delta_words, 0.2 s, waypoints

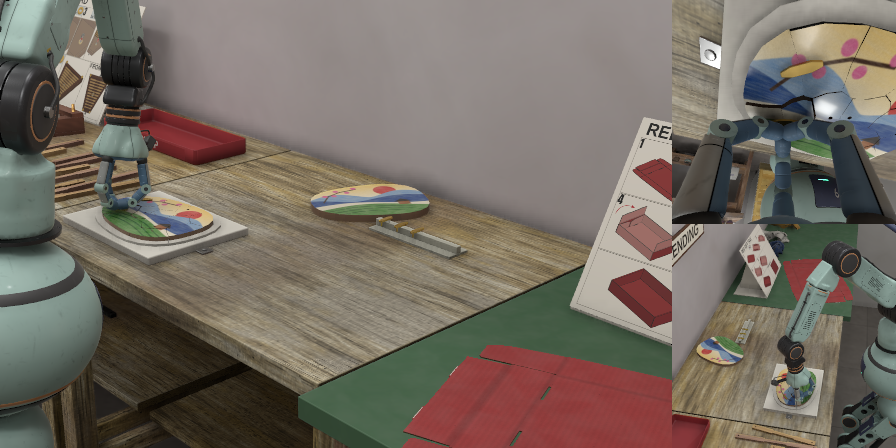R -384 628 1751, -9 97 -22, 61 -12 -78, 0, tips 0 -8 132, 5 3 132, -7 3 133. Base. Camera 660, 0 35 94, 100 -1 0

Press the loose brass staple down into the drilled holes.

R down 6t500504498i494496496m507497495 B500500500
